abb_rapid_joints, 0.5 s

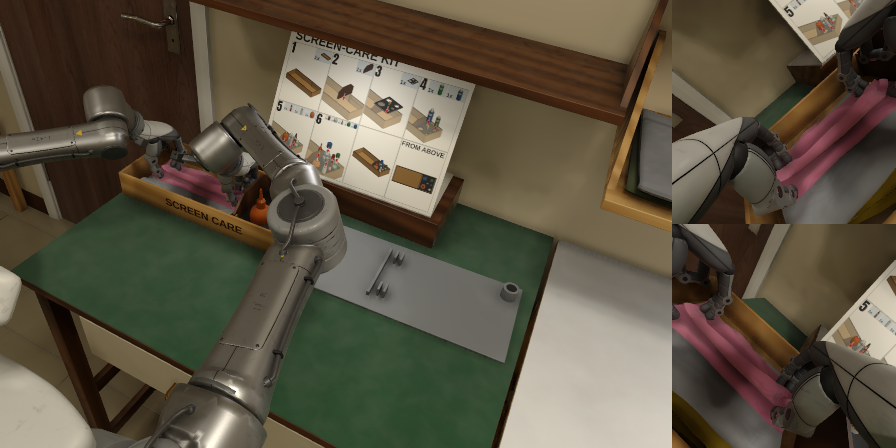R joints 99 21 -86 55 -108 59 -124, 772 96 28, 5 -1 -100, 99 12 5, 28, tips 15 31 134, 25 75 135, 7 76 135, -11 44 71. L joints 67 61 -60 94 61 -60 41, 780 290 29, 5 0 -100, -98 19 -5, 30, tips 15 -28 134, 26 -74 135, 7 -75 135, -11 -43 71. Torso joints 498. Base. Camera -63 -428 800, 72 24 -65, 39 -92 9
T_ROB_R: MoveAbsJ [98.6,20.6,-85.9,54.6,-107.6,59.5,-124.5], vmax, fine, tool0;
T_ROB_R: g_MoveTo 27.9;
T_ROB_R: Set_thumb [15.5,31.4,133.5];
T_ROB_R: Set_index [25.5,75.2,135.4];
T_ROB_R: Set_middle [6.7,75.8,135.4];
T_ROB_R: Set_ring [-10.8,43.8,71.3];
T_ROB_L: MoveAbsJ [67.0,60.7,-60.1,93.9,61.1,-60.2,40.8], vmax, fine, tool0;
T_ROB_L: g_MoveTo 30.1;
T_ROB_L: Set_thumb [15.0,-28.3,133.6];
T_ROB_L: Set_index [25.5,-74.3,135.4];
T_ROB_L: Set_middle [6.7,-75.0,135.3];
T_ROB_L: Set_ring [-10.8,-43.3,70.9];
Set_torso [498.3];
Set_base [0.0,0.0,0.0];

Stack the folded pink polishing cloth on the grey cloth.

T_ROB_R: MoveAbsJ [98.7,21.0,-86.1,56.1,-107.9,59.8,-123.2], vmax, fine, tool0;
T_ROB_R: g_MoveTo 55.3;
T_ROB_R: Set_thumb [12.1,10.2,133.4];
T_ROB_R: Set_index [25.5,85.3,135.4];
T_ROB_R: Set_middle [6.7,85.4,134.9];
T_ROB_R: Set_ring [-10.8,43.8,71.4];
T_ROB_L: MoveAbsJ [66.4,61.4,-60.0,95.2,60.7,-60.3,41.6], vmax, fine, tool0;
T_ROB_L: g_MoveTo 51.4;
T_ROB_L: Set_thumb [13.4,-16.9,134.6];
T_ROB_L: Set_index [25.5,-85.1,135.3];
T_ROB_L: Set_middle [6.7,-86.9,135.1];
